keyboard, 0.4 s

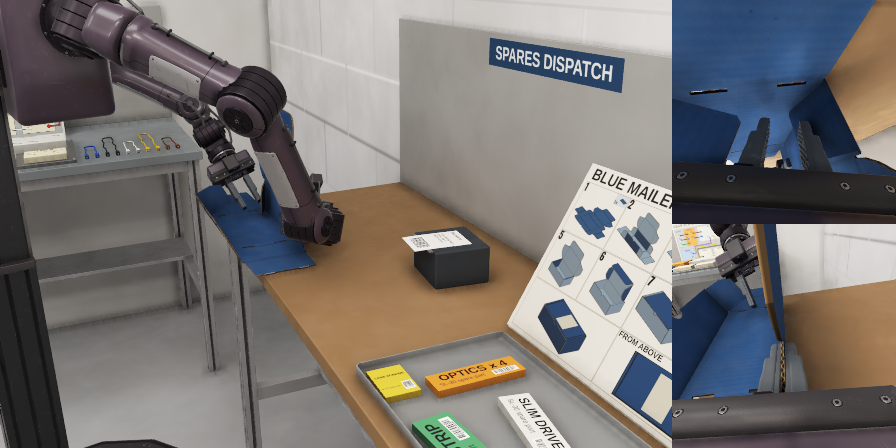R -112 544 1558, -36 23 91, 93 6 35, 3. L -231 556 1732, 49 71 -50, 85 -29 44, 30. Base. Camera 1447, -1 34 94, 100 3 0

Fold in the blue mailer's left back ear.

R> x3 L> d5 s3
